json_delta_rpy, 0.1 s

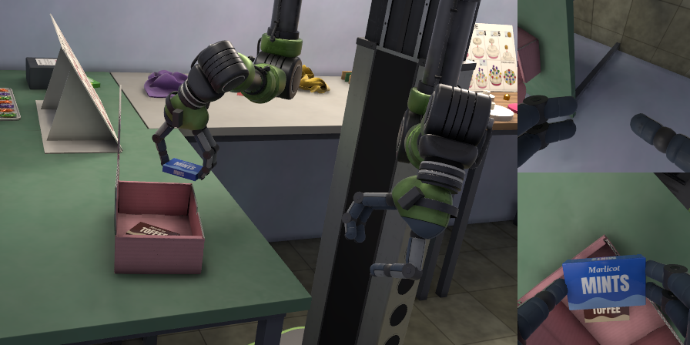R 384 -122 133, -9 -6 -99, -52 85 -1, 70, tips 0 -42 145, 12 45 146, -12 45 146. L 417 392 202, 38 -43 -82, 18 90 -39, 45, tips 0 32 130, 12 -30 131, -12 -31 131. Base. Camera 1078 907 650, -61 -70 -38, -78 61 13

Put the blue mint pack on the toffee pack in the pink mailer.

{"right": {"position": {"x": 21.3, "y": 10.5, "z": -5.6}, "grip": 0.44}}
